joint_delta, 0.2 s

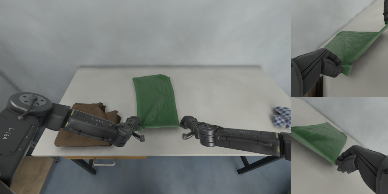R joints 56 57 -103 108 -3 -42 102, 479 -200 862, 15 15 -98, 99 5 16, 0, tips 19 45 101, 18 53 108, 4 33 99, -11 38 102, -23 40 92. L joints 73 27 -125 104 2 -56 119, 475 38 862, 14 -17 -98, -97 16 -16, 0, tips 13 -37 103, 18 -50 106, 4 -48 107, -10 -41 102, -23 -43 92. Torso joints 832. Base. Head 0 49. Camera 132 -1 1499, 66 0 -75, 0 -100 0

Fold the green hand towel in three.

R476501505501464495518500t500528478i497467484m500500500l500500500 L482501498501471494506501t506466476i498524488m500515492r500500500l500500500 B500500500
